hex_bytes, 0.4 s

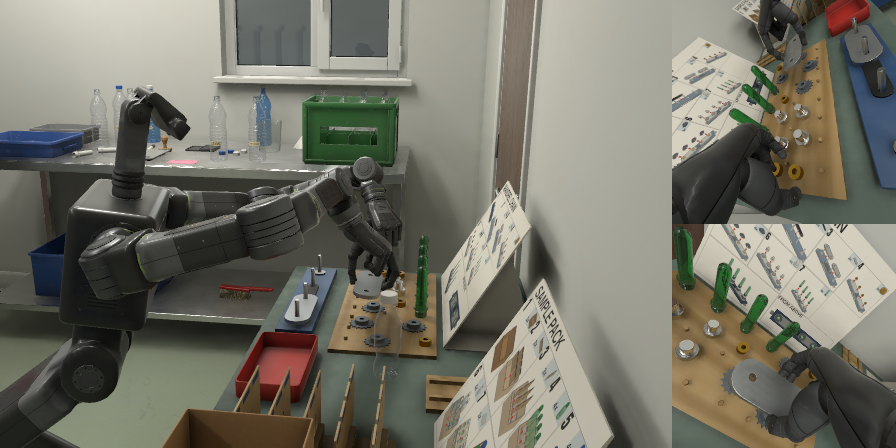R 76 527 1408, -11 99 1, 98 11 -13, 51, tips 15 13 125, 24 79 125, 7 79 125, -10 42 56, -22 42 51. L 113 561 1695, 0 100 -1, -38 1 93, 27, tips 15 -18 125, 15 -76 125, 6 -43 75, -10 -40 66, -21 -39 59. Base. Camera 1475, 0 27 96, 100 -1 0

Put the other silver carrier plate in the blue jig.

B6A4F485C7548108039FF8008008008008008008008008008008008008008008007BA7D48887FA80D9DDB85800800800800800800800800800800800800800800800800800800
